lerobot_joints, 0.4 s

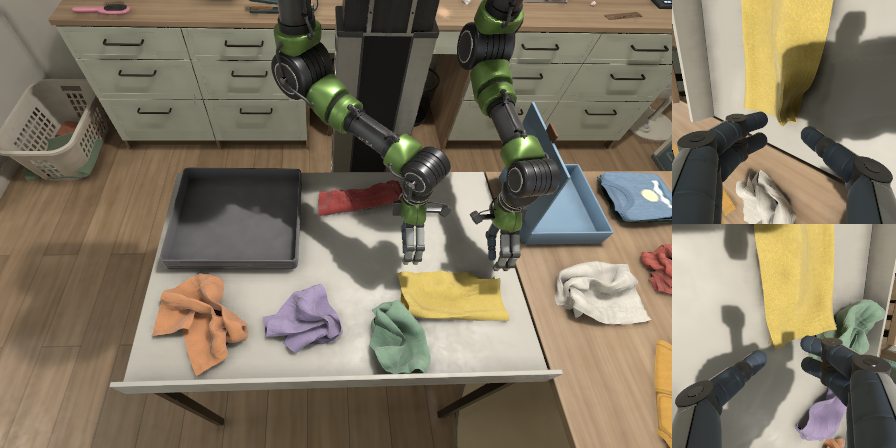R joints -47 -3 88 5 -90 47, 388 40 72, 54 0 -84, 84 0 54, 33, tips 0 -26 145, 12 24 146, -12 24 146. L joints 7 -16 100 -1 -90 -7, 409 251 70, 55 -1 -84, -84 0 -55, 32, tips 0 25 145, 12 -24 146, -12 -24 147. Torso joints 801. Base. Camera 828 -177 868, -55 5 -83, 4 100 3
{"right_j1.pos": -46.6, "right_j2.pos": -2.7, "right_j3.pos": 87.6, "right_j4.pos": 5.3, "right_j5.pos": -89.7, "right_j6.pos": 46.5, "right_grip.pos": 26, "right_thumb_x.pos": 0.0, "right_thumb_y.pos": -25.6, "right_thumb_z.pos": 145.3, "right_index_x.pos": 11.5, "right_index_y.pos": 24.3, "right_index_z.pos": 146.4, "right_middle_x.pos": -11.5, "right_middle_y.pos": 23.9, "right_middle_z.pos": 146.2, "left_j1.pos": 6.6, "left_j2.pos": -16.4, "left_j3.pos": 99.9, "left_j4.pos": -0.7, "left_j5.pos": -90.2, "left_j6.pos": -6.9, "left_grip.pos": 25, "left_thumb_x.pos": 0.0, "left_thumb_y.pos": 25.3, "left_thumb_z.pos": 145.2, "left_index_x.pos": 11.5, "left_index_y.pos": -24.1, "left_index_z.pos": 146.3, "left_middle_x.pos": -11.5, "left_middle_y.pos": -23.5, "left_middle_z.pos": 146.7, "t1.pos": 800.5, "forward.pos": 0.0, "left.pos": 0.0, "turn_left.pos": 0.0}

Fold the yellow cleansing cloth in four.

{"right_j1.pos": -47.3, "right_j2.pos": -3.9, "right_j3.pos": 93.4, "right_j4.pos": 5.4, "right_j5.pos": -94.2, "right_j6.pos": 47.7, "right_grip.pos": 26, "right_thumb_x.pos": 0.0, "right_thumb_y.pos": -25.8, "right_thumb_z.pos": 145.3, "right_index_x.pos": 11.5, "right_index_y.pos": 24.5, "right_index_z.pos": 146.3, "right_middle_x.pos": -11.5, "right_middle_y.pos": 23.6, "right_middle_z.pos": 146.1, "left_j1.pos": 6.7, "left_j2.pos": -17.9, "left_j3.pos": 105.6, "left_j4.pos": -0.7, "left_j5.pos": -94.4, "left_j6.pos": -7.1, "left_grip.pos": 26, "left_thumb_x.pos": 0.0, "left_thumb_y.pos": 25.4, "left_thumb_z.pos": 145.1, "left_index_x.pos": 11.5, "left_index_y.pos": -24.2, "left_index_z.pos": 146.2, "left_middle_x.pos": -11.5, "left_middle_y.pos": -23.6, "left_middle_z.pos": 146.7, "t1.pos": 800.5, "forward.pos": -0.2, "left.pos": 0.0, "turn_left.pos": 0.0}
